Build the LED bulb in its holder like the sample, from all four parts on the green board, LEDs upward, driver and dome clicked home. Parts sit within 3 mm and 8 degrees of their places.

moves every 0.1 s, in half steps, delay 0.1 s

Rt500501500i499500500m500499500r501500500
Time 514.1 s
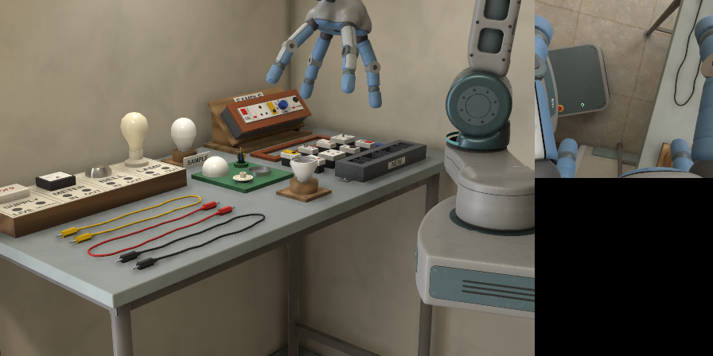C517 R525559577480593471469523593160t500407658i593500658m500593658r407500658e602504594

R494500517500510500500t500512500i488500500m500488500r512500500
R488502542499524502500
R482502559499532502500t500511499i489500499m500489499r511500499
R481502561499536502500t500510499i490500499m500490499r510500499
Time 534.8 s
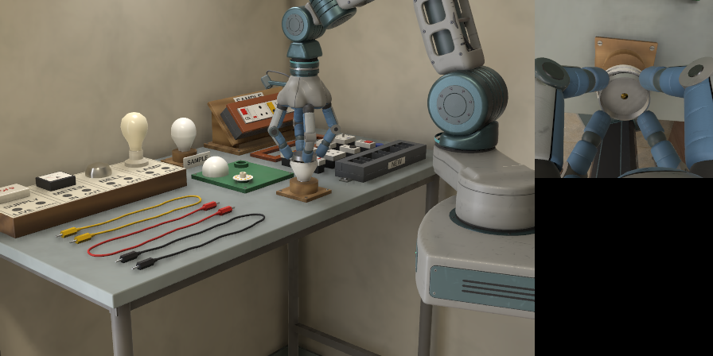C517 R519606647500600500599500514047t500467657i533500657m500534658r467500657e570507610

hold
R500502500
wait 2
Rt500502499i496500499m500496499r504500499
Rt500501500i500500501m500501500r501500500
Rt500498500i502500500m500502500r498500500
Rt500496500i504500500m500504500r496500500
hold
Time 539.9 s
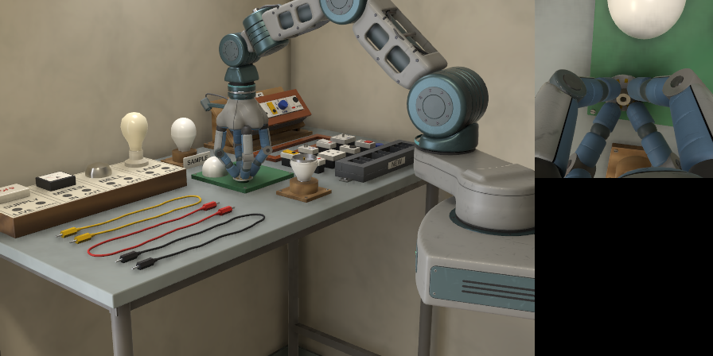C517 R486620663500600500598500522012t500485658i516500657m500515658r484500657e540526623

Rt500501499i495500500m500499499r505500500
Rt500503499i497500499m500496498r503500499
Rt500505497i494500497m500492496r506500497
R500486500i494500496
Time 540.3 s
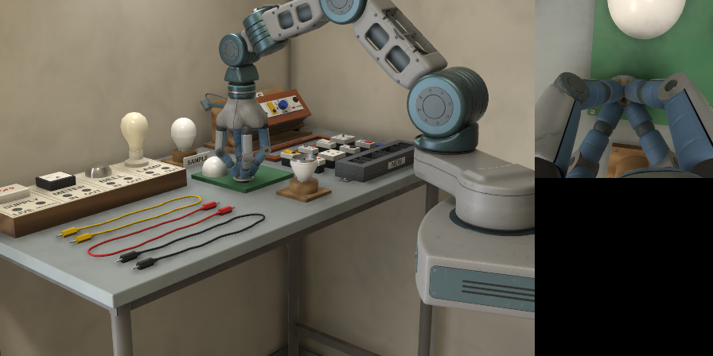C517 R486620663500600500598500522009t500486658i514500658m500515658r486500658e540526623

R501460498
R515436493
R538424481
R563432471
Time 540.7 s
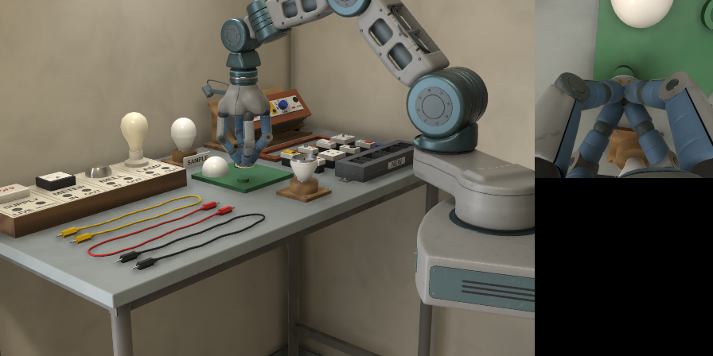C517 R490608661499600500598501522009t500486657i514500657m500514658r486500657e545520620

R583452463
R593472456e588456465
R596484455e590462465
R586496458e576470469
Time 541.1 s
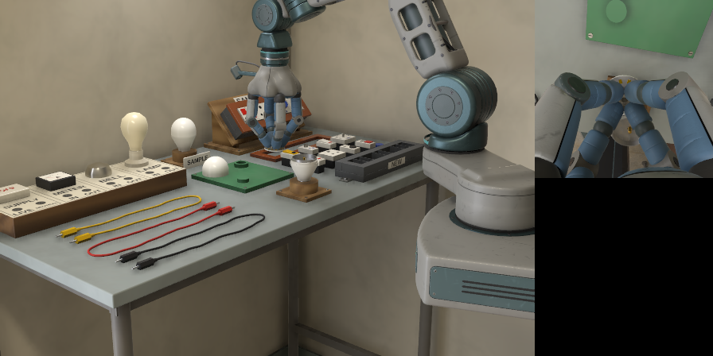C517 R509600652499600500598501522009t500486657i514500657m500514658r486500657e564509612

R567508466e555480477
R543512479499500497500e532492488
hold
R504502499
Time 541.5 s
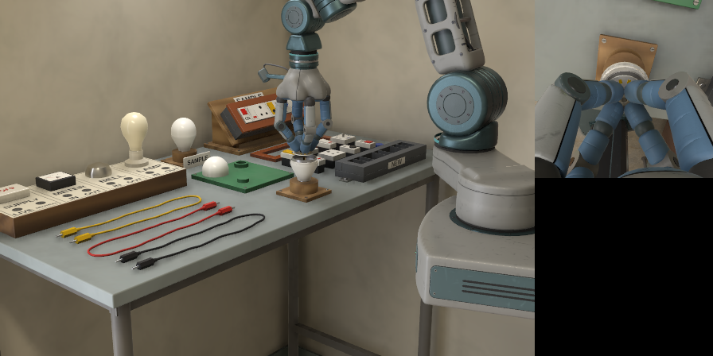C517 R519602647500600500598500522009t500486657i514500657m500514658r486500657e572507608

hold
hold
R500508500
R500516500
